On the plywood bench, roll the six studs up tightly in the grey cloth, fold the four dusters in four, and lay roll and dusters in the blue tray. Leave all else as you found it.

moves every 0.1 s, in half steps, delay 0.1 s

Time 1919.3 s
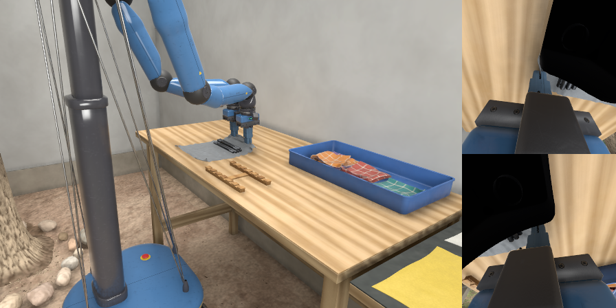C519 R523611615506600505587492549002e473544549 L508610641506600504416508446002e429544619

R481478486509500485500 L478474485509500485500
R478482485509498485500 L475478483509500485500
R476484484509498485500 L472484482509498485500
R474490485509498485500 L470490482511500484500
R473494483509498485500 L470494482511500484500
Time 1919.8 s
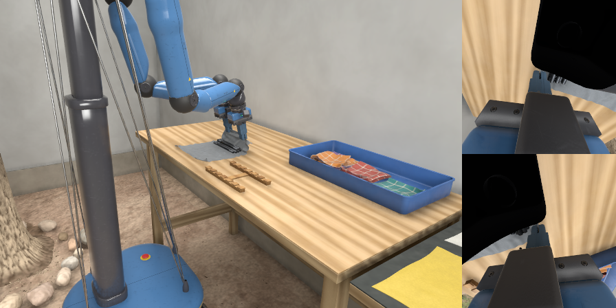C519 R518605611520597513584476549002e463550537 L501604637520597513418524447002e413550614

R475498483509500485500 L472498482509500485500
R476502484509500485500 L474502481509500485500
R478506485509498485500 L473506483510500487500
R479508487509498485500 L476510484510500487500
R482510488510500487500 L479512487509500485500
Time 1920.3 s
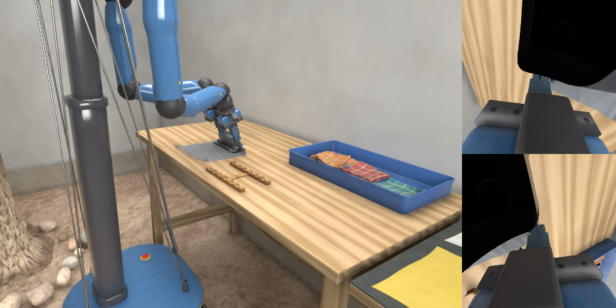C519 R511606607533592522579460547002e454552525 L494604632533592522423540450002e396552611

R486510489510500487500 L482512488507500486500
R488512492508500488500 L487512490508500488500
R489512494508500488500 L488514492508500488500
R492512492510500487500 L489516494508500488500
R493512494510500487500 L491516495508500488500
